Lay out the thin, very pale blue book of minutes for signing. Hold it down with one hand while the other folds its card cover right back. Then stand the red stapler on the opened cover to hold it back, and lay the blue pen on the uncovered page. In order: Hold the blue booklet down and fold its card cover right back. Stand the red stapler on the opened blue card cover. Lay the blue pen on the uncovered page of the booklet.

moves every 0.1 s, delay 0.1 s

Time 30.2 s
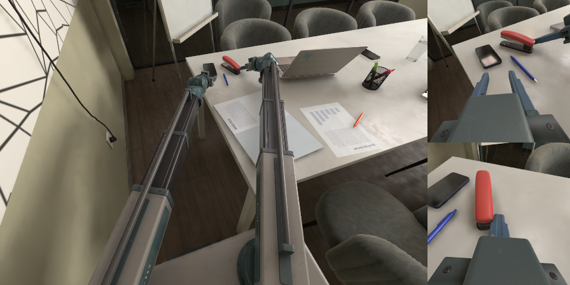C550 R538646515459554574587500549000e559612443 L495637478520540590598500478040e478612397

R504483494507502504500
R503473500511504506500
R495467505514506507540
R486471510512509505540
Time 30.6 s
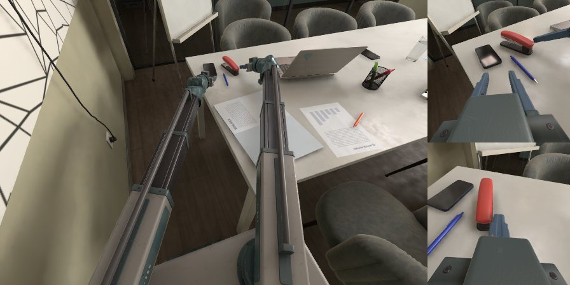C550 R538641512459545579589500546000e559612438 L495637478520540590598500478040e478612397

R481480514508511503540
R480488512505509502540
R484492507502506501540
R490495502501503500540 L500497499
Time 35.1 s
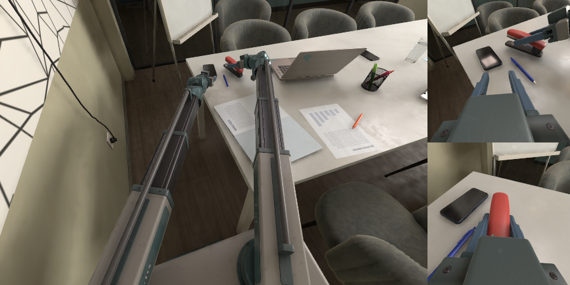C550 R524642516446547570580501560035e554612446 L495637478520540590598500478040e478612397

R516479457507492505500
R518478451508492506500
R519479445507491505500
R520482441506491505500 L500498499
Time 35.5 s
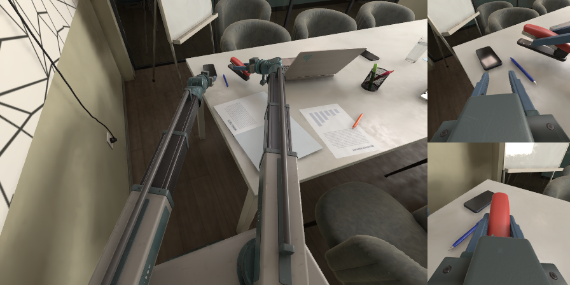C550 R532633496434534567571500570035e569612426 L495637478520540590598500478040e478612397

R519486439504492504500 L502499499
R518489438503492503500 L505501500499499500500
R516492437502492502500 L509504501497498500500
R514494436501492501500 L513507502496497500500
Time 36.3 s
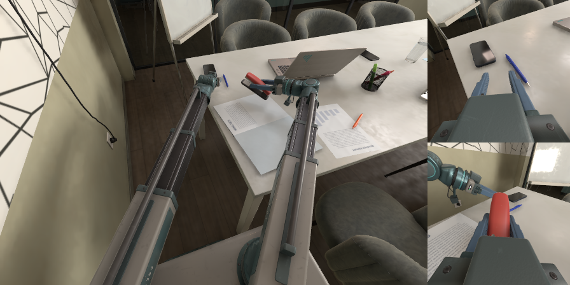C550 R545628447419525553555500584035e586612390 L502642480514547587599498485040e488612401

R507504436499492497500 L517505504497491501500
R507506435498492497500 L517503505498490500500
R506508435497492496500 L515500505499489500500
R505510438497492495500 L514497504501489501500
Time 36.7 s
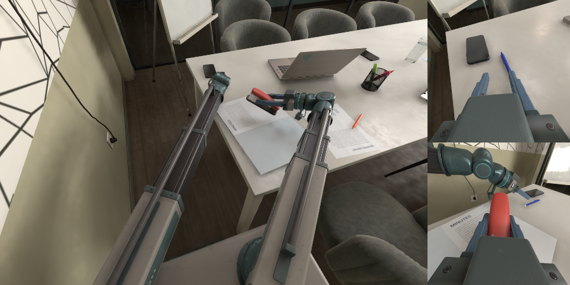C550 R549630420415529543545499589035e590612370 L509645482502552586600499498040e501612405

R503511444497492494500 L511495503502491501500
R502511450497493494500 L509495502502493500500
R502511455497494494500 L506495502502495500500
R503511461498495494500 L505495501502496500500
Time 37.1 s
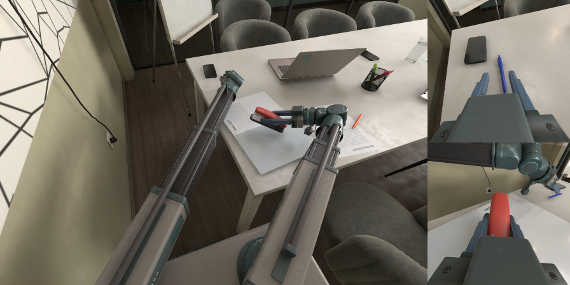C550 R551636394413537532535500594035e591612351 L515644484489550586599500512040e514612407

R506511474498497494500 L503496500501497500500
R510511485498498494500 L502497500501498500500
R511511492498499494500 L501497500
R511510495498500494500 L501497500501499500500
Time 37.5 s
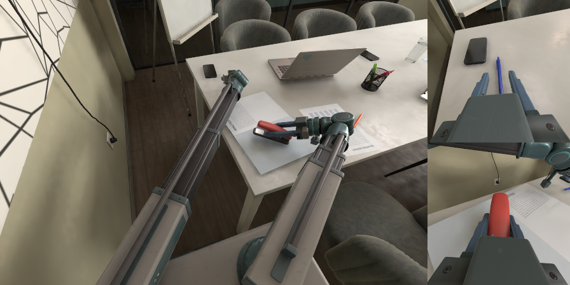C550 R554640384415544528531500595035e592612346 L516643485486549586599500516040e516612408

R510510496498500494500
R509510497498500494527
R506506498
R502502498
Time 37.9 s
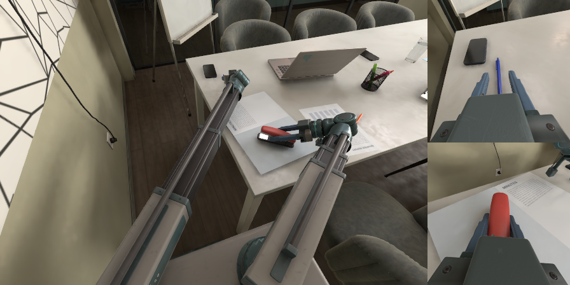C550 R558645383419552526531500595035e593612346 L517643485485549586599500517040e517612408

hold
hold
hold
hold
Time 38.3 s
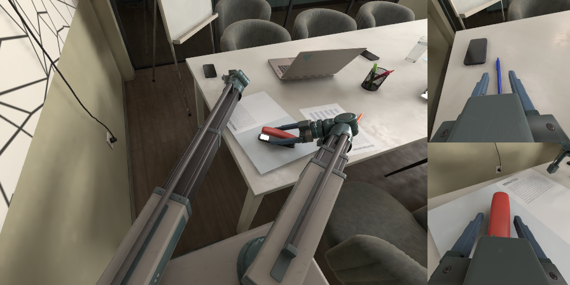C550 R559645383419553526531500595062e593612346 L517643485485548586599500517040e517612408

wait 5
R502487498502500505500 L499500501499500500500
R505476497504500511500 L498503504497500500500
R509469497505501514500 L497507508495500499500
R512466499505502515500 L497510509493500499500
R519465508505504515500 L497512510492500499500
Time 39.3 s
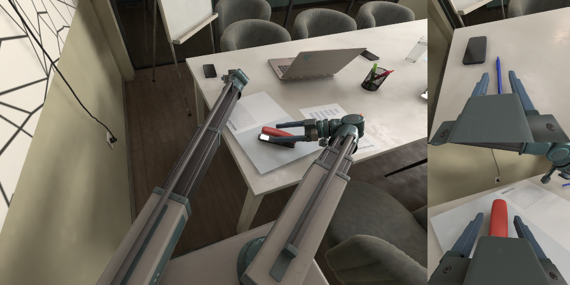C550 R562636382412538529532500595062e601612344 L516645488486553584599500517040e516612413

R525468519505505513500 L498512509492500498500
R525474526504505510500 L498510506493500498500
R522481527503505507500 L499506503495500499500
R517487523502505504500 L499503500497500500500
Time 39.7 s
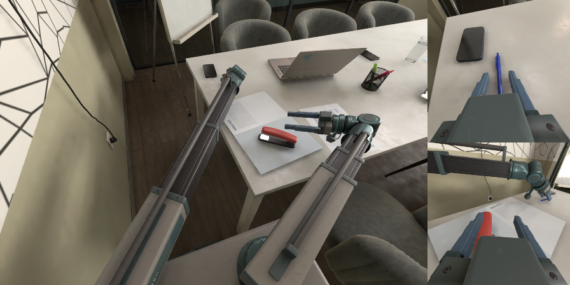C550 R572625391410521537538500592062e611612350 L515651491487561578599500517040e515612419

R511491516501504503500 L499501499498500500500
R505494508
hold
hold
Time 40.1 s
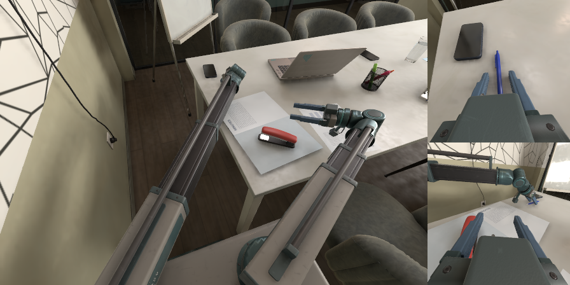C550 R576623397411517541542500591062e614612353 L515652491487563577599500517040e515612420

L500498499500500500460
hold
hold
hold
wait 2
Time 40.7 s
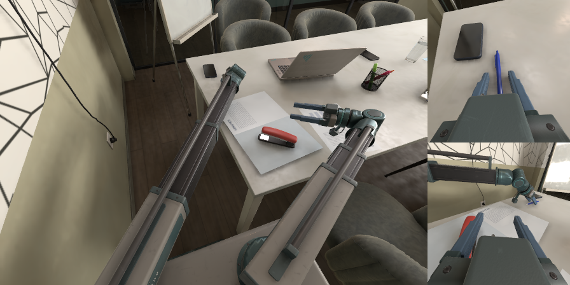C550 R576623397411517542542500591062e614612352 L515652491487563577599500517032e515612420

hold
hold
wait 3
R500497499
R500494499e501496500 L499495500e500496502
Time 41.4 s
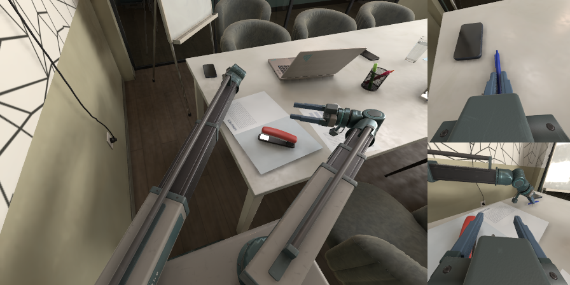C550 R576623397411517542542500591062e614612352 L515652491487563577599500517008e515612420

R500491499e500492500 L499491500e500492502
R499490499e500491500 L499489499e500491501
L500493498500500500500
L500497499
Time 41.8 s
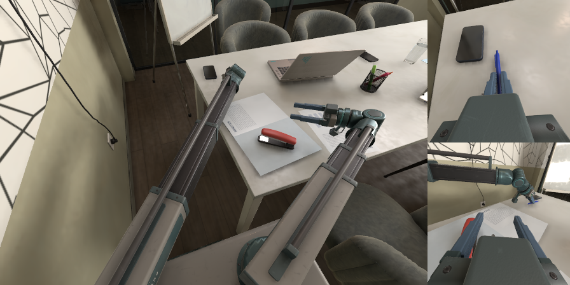C550 R576623397411517542542500591062e614612352 L515652491487563576599500517008e515612420

hold
hold
L507489494505503500500
L515480489510506501500
L522473483513508502500
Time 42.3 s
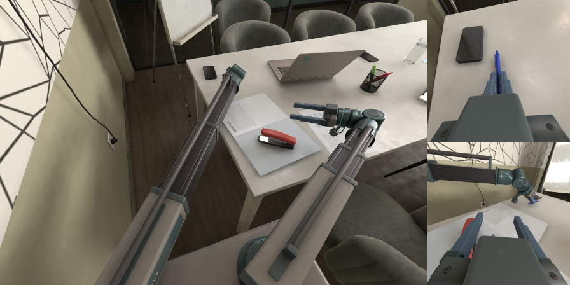C550 R576623397411517542542500591062e614612352 L516651491488561578599500515008e515612418

L525472478514510501500
L529475466512511500500
L530479454510511500500
L529486445506510500500
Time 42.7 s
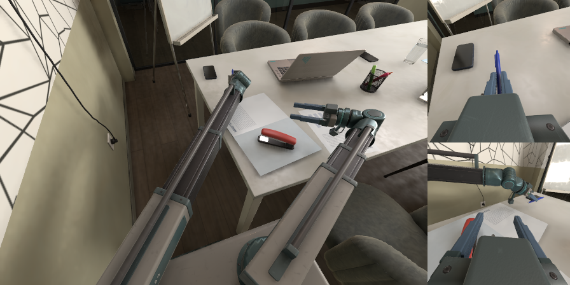C550 R576623397411517541542500591062e614612352 L527641482499546589600500502008e518612403

L524493441502509500500
L520500439499507500500
L515506440496506500500
L510510445494505501500
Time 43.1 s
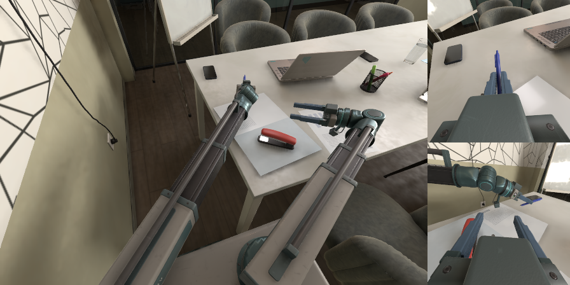C550 R576623397411517541542500591062e614612353 L538638458510542590599500489008e520612379

L505513452492503501500
L502514464492502501500
L500514475492501501500
L499514484492500502500
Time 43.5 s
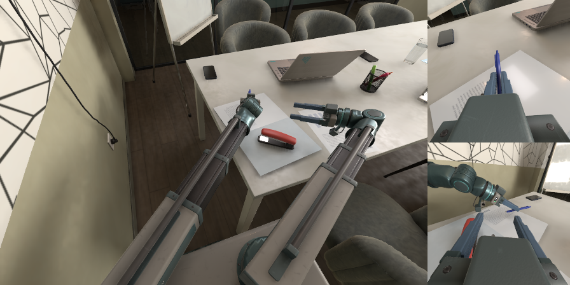C550 R576623397411517541542500591062e614612353 L541644438514550585599500484008e520612362

L498513488492500502500
L498512491492500501500
L498511491493500501524
L498506494
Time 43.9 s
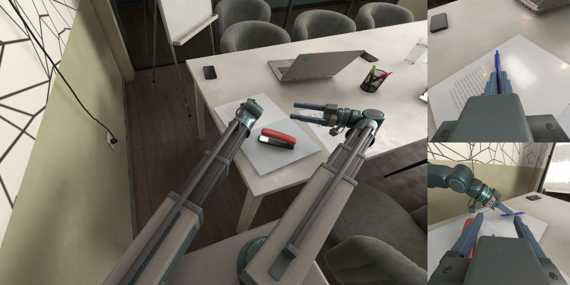C550 R576623397411517542542500591062e614612353 L540650432513560579599500484008e520612361

L499501497498500500500
hold
hold
hold
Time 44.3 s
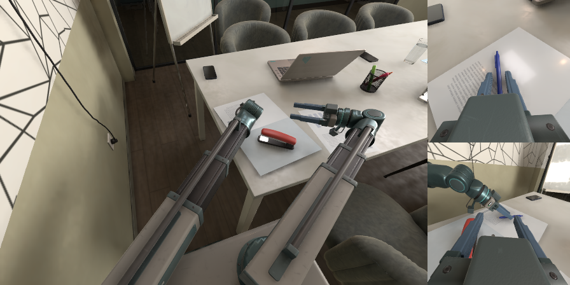C550 R576623397411517542542500591062e614612353 L540652431513563576599500484032e520612361

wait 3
L499488497505498497500
L499478494510497494500
L498471491514498495500
L498467492517501499500
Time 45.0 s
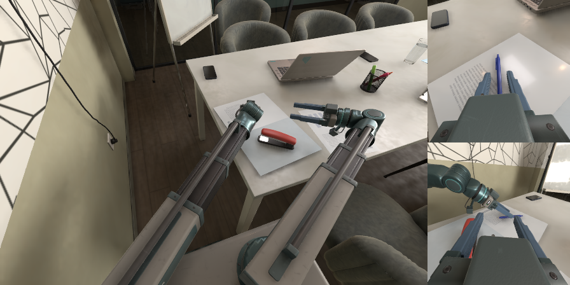C550 R576623397411517542542500591062e614612353 L540648430513557581599497486032e519612357

L498467496518506508500
L497469499518509518500
L497473501517510525500
L498477501515509529500
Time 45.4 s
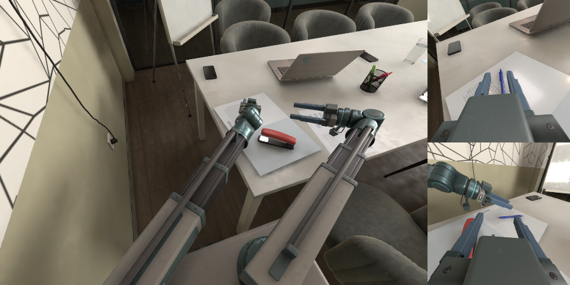C550 R576623397411517541542500591062e614612353 L539636428515538592597512480032e517612349

L499478500515509530500
L500478499514509530500
L501479498514509530500
L502480498513507528500
